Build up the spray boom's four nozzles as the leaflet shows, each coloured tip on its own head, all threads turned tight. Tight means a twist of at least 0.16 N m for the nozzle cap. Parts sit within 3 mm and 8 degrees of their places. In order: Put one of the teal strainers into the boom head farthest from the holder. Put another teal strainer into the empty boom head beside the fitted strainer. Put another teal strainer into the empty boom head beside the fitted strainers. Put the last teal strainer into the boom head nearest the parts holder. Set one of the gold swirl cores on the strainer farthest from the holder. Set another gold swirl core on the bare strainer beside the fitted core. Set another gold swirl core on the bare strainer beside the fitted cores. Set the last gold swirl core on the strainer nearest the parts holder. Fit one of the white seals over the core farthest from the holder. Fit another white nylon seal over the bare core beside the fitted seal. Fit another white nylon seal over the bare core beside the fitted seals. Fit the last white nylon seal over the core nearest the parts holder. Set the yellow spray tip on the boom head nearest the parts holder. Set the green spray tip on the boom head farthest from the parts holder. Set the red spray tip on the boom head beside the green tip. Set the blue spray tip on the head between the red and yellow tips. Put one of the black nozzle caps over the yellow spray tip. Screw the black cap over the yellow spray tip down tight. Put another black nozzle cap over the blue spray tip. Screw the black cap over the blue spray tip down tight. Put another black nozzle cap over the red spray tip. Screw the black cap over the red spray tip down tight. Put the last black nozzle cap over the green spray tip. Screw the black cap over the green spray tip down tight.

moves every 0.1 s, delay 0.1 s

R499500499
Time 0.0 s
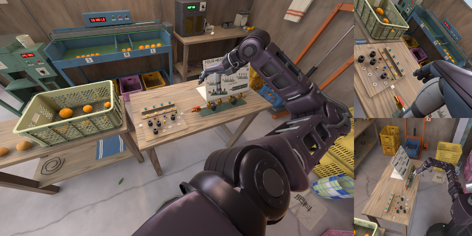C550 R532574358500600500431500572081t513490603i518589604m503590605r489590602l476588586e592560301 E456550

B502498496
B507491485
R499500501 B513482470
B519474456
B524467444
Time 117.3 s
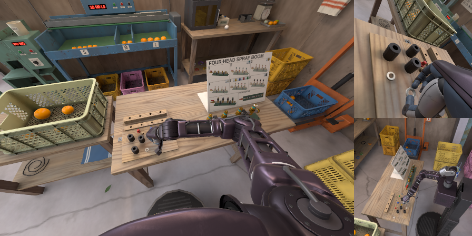C552 R471631318500600500415500552007t514525591i515551591m506537557r492534550l482534546e559589309 E491552

R532475511
R543481515
R548486517
R548488518
R548489518
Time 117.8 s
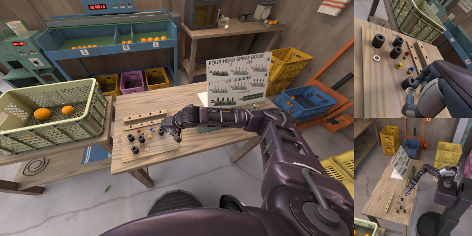C552 R491621326500600500415500552007t515525590i515552591m506537556r491535550l482534546e576577307 E491552

R549489517
R550488518
R549489518
R549489518500501499500
R549489518
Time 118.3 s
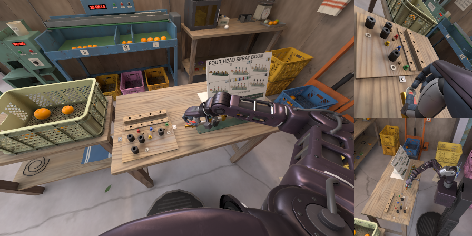C552 R519614336500600500415500552007t515525590i515552591m506537556r491535550l482534546e597565292 E491552

R549490518
R549493518t499502499i501496499
R549495518500500500500
R550497518
R551498519e507493489
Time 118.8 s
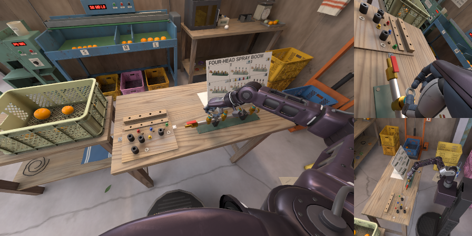C552 R546611346500600500415500553007t514525590i515551592m506537556r491535550l482534546e605559282 E491552

R550498519e504494494
R550497519
R549498518
R548498517
R544501516
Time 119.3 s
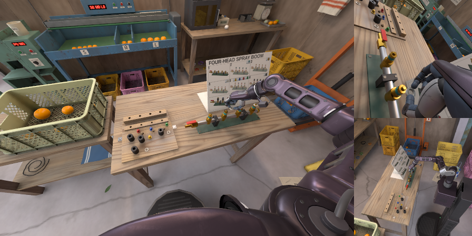C552 R573610356499600500415500553007t514525590i515551592m506537556r491535550l482534546e605558282 E491552

R537503513
R525506509
R513508505
R505505501
hold
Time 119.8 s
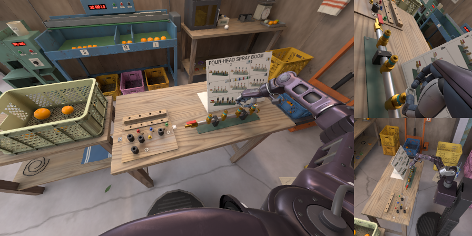C552 R585613361500600500415500553007t514525590i515551592m506537556r491535550l482534546e602560286 E491552

hold
hold
R499502501499500502500
R499505502498500504500
R499506501
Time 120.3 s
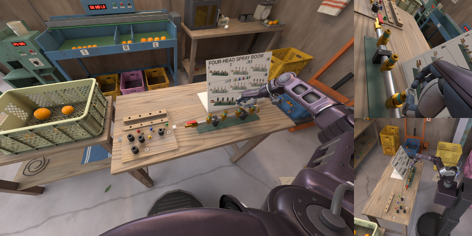C552 R585613361498600499415499553007t514525590i515551592m506537556r491535550l482534546e602561286 E491552

R499506500
R499506499
R499507499
hold
hold
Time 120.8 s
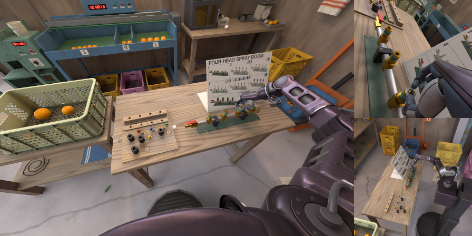C552 R585617361496600498415498553007t514525590i515551592m506537556r491535550l482534546e601563288 E491552

hold
Rt500501500i500498499
Rt501500500i500499500
R499500499500499500500t500498500i500502500
R499499499t500495500i500505500
